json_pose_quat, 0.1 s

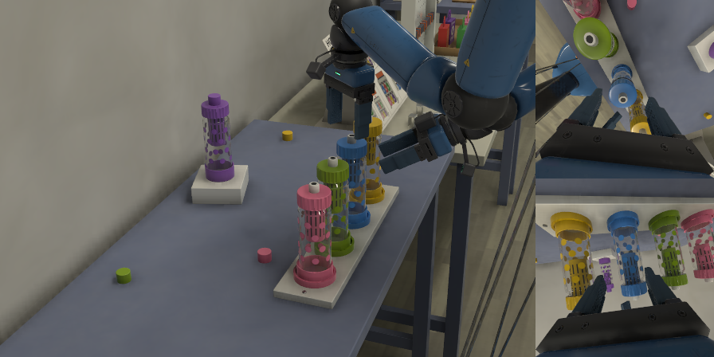R 357 -70 152, 86 26 -44, -29 96 0, 68. L 425 -32 227, 3 -3 -100, 81 -59 4, 76. Base. Camera 2 1284 793, 37 -82 -44, -92 -39 -4
{"right": {"position": [0.357, -0.070, 0.152], "rotation": [0.522, -0.123, 0.840, 0.076], "gripper": 0.068}, "left": {"position": [0.425, -0.032, 0.227], "rotation": [0.019, 0.890, 0.455, 0.006], "gripper": 0.076}, "base": [0.000, 0.000, 0.000]}

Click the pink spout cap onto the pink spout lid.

{"right": {"position": [0.368, -0.075, 0.203], "rotation": [0.519, -0.115, 0.844, 0.072], "gripper": 0.044}, "left": {"position": [0.440, -0.010, 0.236], "rotation": [0.061, 0.866, 0.496, 0.014], "gripper": 0.044}}
